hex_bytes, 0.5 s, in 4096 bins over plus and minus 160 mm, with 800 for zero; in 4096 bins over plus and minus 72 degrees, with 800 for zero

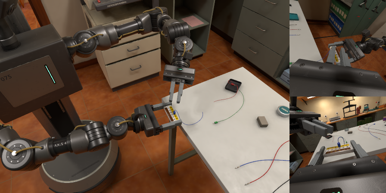R 61 588 467, 95 5 30, 30 -1 -95, 80. L 68 534 489, -23 38 -90, -97 -9 21, 16. Camera 672, -5 72 69, 100 7 0

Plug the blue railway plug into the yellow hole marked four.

8007FE8018008008005DE7E58A87F89B7636725B32
